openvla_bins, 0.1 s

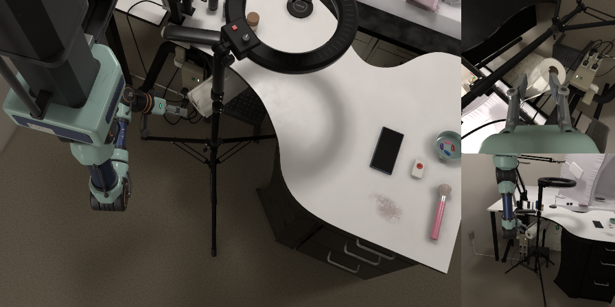R -178 -142 1679, 66 12 74, -73 -13 67, 41. Base. Camera 2230, 6 -33 -94

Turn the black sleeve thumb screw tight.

128 131 136 128 128 128 110 128 128 128
